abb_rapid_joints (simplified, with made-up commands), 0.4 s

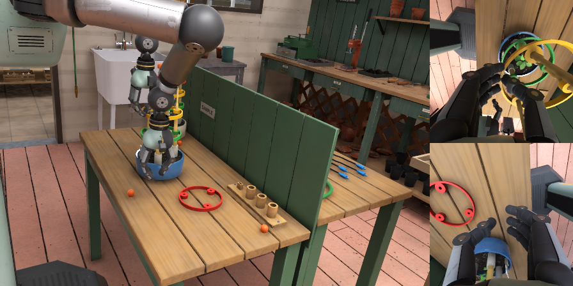R joints 86 41 -124 120 -59 -19 -7, 361 -201 844, -3 0 -100, -99 15 3, 17, tips 0 -18 145, 23 16 147, 0 17 147, -23 17 146. L joints 105 9 -116 115 -63 5 17, 390 11 974, -3 1 -100, 100 6 -3, 0, tips 0 9 144, 23 -3 146, 0 -7 147, -23 -6 145. Torso joints 822. Base. Camera -14 -1138 1363, 49 79 -38, 87 -49 10
T_ROB_R: MoveAbsJ [86.0,40.9,-124.2,120.2,-58.8,-18.8,-6.6], v10, fine, tool0;
T_ROB_R: g_MoveTo 17.3;
T_ROB_R: Set_thumb [0.0,-18.3,144.7];
T_ROB_R: Set_index [23.0,16.3,146.5];
T_ROB_R: Set_middle [0.0,16.7,146.5];
T_ROB_R: Set_ring [-23.0,16.8,146.4];
T_ROB_L: MoveAbsJ [104.7,9.0,-115.7,115.3,-63.1,5.2,17.1], v10, fine, tool0;
T_ROB_L: g_MoveTo 0.0;
T_ROB_L: Set_thumb [0.0,8.6,144.4];
T_ROB_L: Set_index [23.0,-3.5,146.2];
T_ROB_L: Set_middle [0.0,-7.4,146.8];
T_ROB_L: Set_ring [-23.0,-5.6,145.3];
Set_torso [822.0];
Set_base [0.0,0.0,0.0];

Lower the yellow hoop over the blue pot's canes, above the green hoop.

T_ROB_R: g_MoveTo 18.0;
T_ROB_R: Set_thumb [0.0,-18.8,144.3];
T_ROB_R: Set_index [23.0,16.0,146.2];
T_ROB_R: Set_middle [0.0,17.4,146.4];
T_ROB_R: Set_ring [-23.0,16.7,146.5];
T_ROB_L: MoveAbsJ [102.0,8.4,-117.5,114.0,-62.0,2.5,16.3], v60, fine, tool0;
T_ROB_L: Set_thumb [0.0,-2.6,139.3];
T_ROB_L: Set_index [23.0,2.4,143.7];
T_ROB_L: Set_middle [0.0,1.4,142.9];
T_ROB_L: Set_ring [-23.0,-0.1,142.7];
Set_base [0.0,-0.1,0.0];
